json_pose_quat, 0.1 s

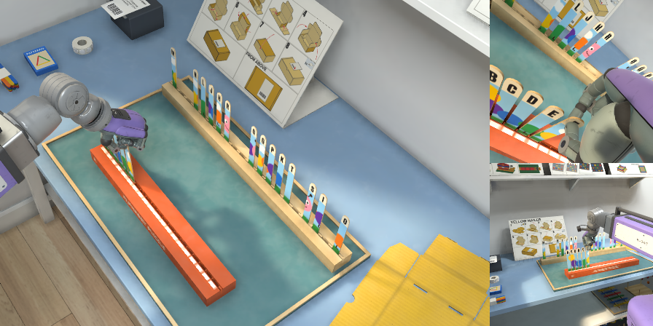R 592 245 141, -5 -6 -100, 99 15 -6, 0, tips 18 41 103, 20 51 102, 7 33 70, -8 29 65, -17 31 57. Base. Camera 464 -601 1101, 27 58 -77, 92 -38 4
{"arm": {"position": [0.592, 0.245, 0.141], "rotation": [0.002, -0.652, -0.757, 0.038], "gripper": 0.000, "thumb": [0.018, 0.041, 0.103], "index": [0.020, 0.051, 0.102], "middle": [0.007, 0.033, 0.070], "ring": [-0.008, 0.029, 0.065], "little": [-0.017, 0.031, 0.057]}, "base": [0.000, 0.000, 0.000]}

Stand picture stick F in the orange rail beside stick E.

{"arm": {"position": [0.592, 0.245, 0.137], "thumb": [0.020, 0.056, 0.092], "index": [0.023, 0.038, 0.091], "middle": [0.007, 0.032, 0.070], "ring": [-0.008, 0.028, 0.064], "little": [-0.016, 0.031, 0.057]}}
